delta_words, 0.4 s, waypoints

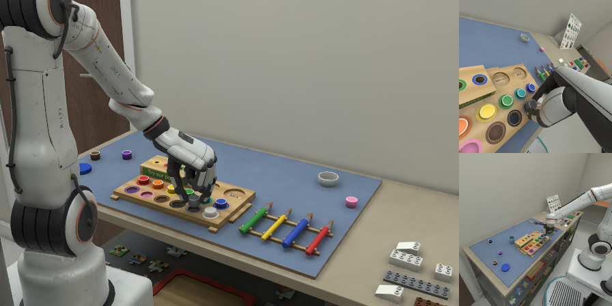R -85 611 1112, -1 100 0, 100 1 -1, 11, tips 22 44 176, 22 89 178, 10 64 89, -15 61 80, -31 60 72. Base. Camera 677, 0 41 91, 100 -1 0

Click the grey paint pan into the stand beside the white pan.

R left 2 down 4 near 1 tipaway 0 close 11t501514496i502487496m500500500r500500500l501500500 B500500500
